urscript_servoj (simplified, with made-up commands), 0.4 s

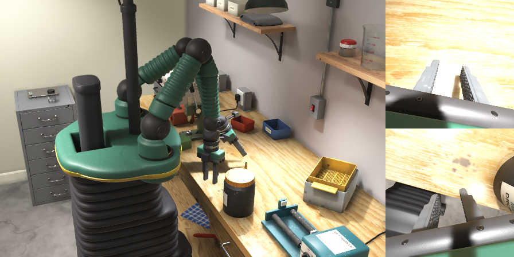R joints -13 30 3 143 -13 7 -2, 313 -131 971, 0 0 -100, 50 -87 0, 37. L joints -21 46 -2 119 11 -20 -2, 554 48 971, 57 -11 -82, -19 -98 0, 40. Torso joints 786. Base. Camera -339 -1613 1964, 33 84 -42, 93 -36 0
right: servoj([-0.2208, 0.5269, 0.0451, 2.4933, -0.2213, 0.1227, -0.0431])
right: rq_move(169)
left: servoj([-0.3724, 0.8063, -0.0397, 2.0712, 0.1953, -0.3515, -0.0395])
left: rq_move(162)
set_torso([0.786])
set_base([0.000, 0.000, 0.0000])

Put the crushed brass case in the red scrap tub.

right: servoj([-0.2219, 0.5275, 0.0451, 2.4918, -0.2209, 0.1236, -0.0424])
left: servoj([-0.4639, 0.8011, -0.0159, 2.1241, 0.2062, -0.3929, -0.0621])
